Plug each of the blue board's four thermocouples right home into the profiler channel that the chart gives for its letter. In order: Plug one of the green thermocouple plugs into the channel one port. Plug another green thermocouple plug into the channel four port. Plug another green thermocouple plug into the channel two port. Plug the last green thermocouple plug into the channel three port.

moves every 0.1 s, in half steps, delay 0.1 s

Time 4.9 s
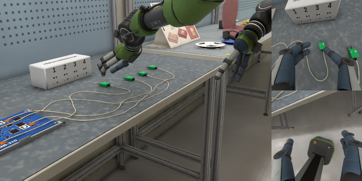C519 R568567460461592502564526572126t500425646i512574647m488574647e651500403 L469566485436567537565522573035t500527646i512475647m488475647e535493382

hold
hold
L502498499
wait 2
R502500499
R502504499
R502508499e499510503 L502496499e502512496
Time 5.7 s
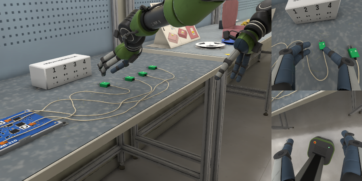C519 R568567459461592502564526572126t500425646i512574647m488574647e651500403 L470566485436567537565522573035t500527646i512475647m488475647e535493381

R500514500e498518501 Le504520495
R500518500e498524501 Le505526492
R501522497e498524501 Le505528492
R501526497e498528501 Le505530492
R501530497e498532501 Le505536492
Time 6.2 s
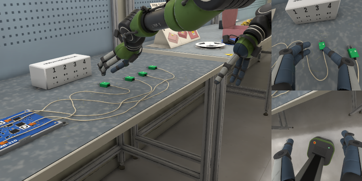C519 R568571460461592502564526572126t500425646i512574647m488574647e651503403 L470565485436567537565522573035t500527646i512475647m488475647e536497380

R502534499e498536501 Le505540492
R502538499e498540501 Le505542492
R502542499e498542501 Le505546492
R502544499e498546501 Le505548492
R502546499e498548501 Le503550493
